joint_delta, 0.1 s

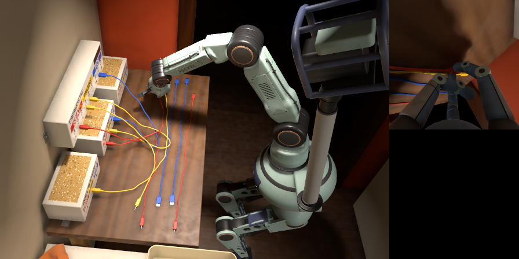R joints 15 20 101 -37 41 92, 478 -246 28, 9 -49 -87, 15 -85 50, 17, tips 0 28 102, 11 0 143, -11 1 143. Torso joints 148. Base. Camera 345 938 1129, -2 -67 -74, -100 -5 7

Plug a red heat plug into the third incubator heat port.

R504470493525518446503t500500500i476499485m524497485 B500500500
